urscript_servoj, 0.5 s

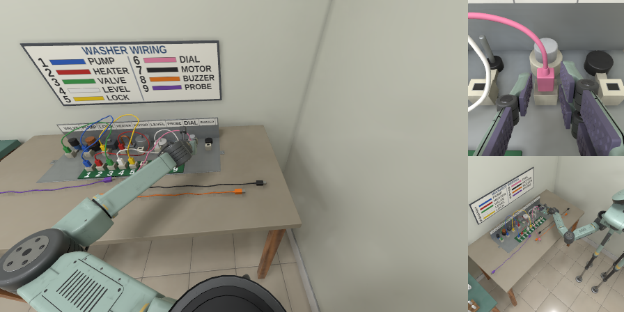R joints -71 84 94 108 145 45 -58, 896 140 54, 87 0 -50, 0 -100 -1, 29. Torso joints 600. Base. Head -5 42. Camera 239 -7 554, 74 -6 -67, -9 -100 0
servoj([-1.2420, 1.4579, 1.6412, 1.8803, 2.5338, 0.7856, -1.0136])
rq_move(193)
set_torso([0.600])
set_base([0.000, 0.000, 0.0000])
set_head([-0.0866, 0.7321])

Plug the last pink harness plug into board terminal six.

servoj([-1.3170, 1.5317, 1.5850, 2.0022, 2.4419, 0.8421, -1.0120])
set_torso([0.605])
set_base([0.000, 0.000, 0.0002])
set_head([-0.0887, 0.7321])
